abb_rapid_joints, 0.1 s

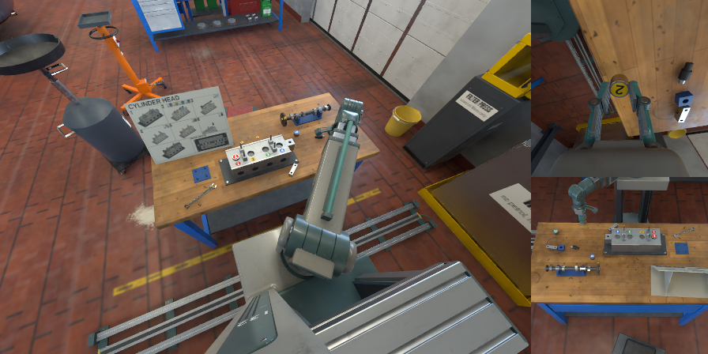R joints 42 94 23 23 0 -94 61, 427 -336 103, 0 0 -100, 97 -23 0, 31. Torso joints 654. Base. Head -20 60. Camera 18 147 777, 47 -17 -87, -34 -94 0
MoveAbsJ [41.7,94.1,23.2,23.2,-0.1,-94.2,61.3], vmax, fine, tool0;
g_MoveTo 31.5;
Set_torso [654.1];
Set_base [0.0,0.0,0.0];
Set_head [-19.9,59.9];

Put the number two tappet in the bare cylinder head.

MoveAbsJ [35.7,98.2,14.3,14.4,0.0,-98.3,65.4], vmax, fine, tool0;
g_MoveTo 22.9;
